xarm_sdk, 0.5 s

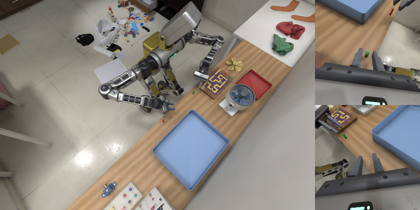R 350 -249 99, 46 64 -61, 81 -59 0, 29. L 367 5 63, 25 -76 -60, -95 -31 -1, 29. Base. Camera 567 -647 1090, -28 30 -91, 72 69 1
right.set_servo_cartesian([349.6, -248.9, 99.1, -179.9, -52.1, 54.1])
right.set_gripper_position(220)
left.set_servo_cartesian([366.6, 5.3, 63.4, -179.4, -53.2, -72.3])
left.set_gripper_position(220)
base.move(0.0, 0.0, 0.0)

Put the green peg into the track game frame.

right.set_servo_cartesian([341.1, -354.6, 79.9, -180.3, -52.3, 49.5])
left.set_servo_cartesian([367.4, 4.7, 62.4, -179.4, -53.2, -72.3])
base.move(-0.1, 0.0, 0.0)
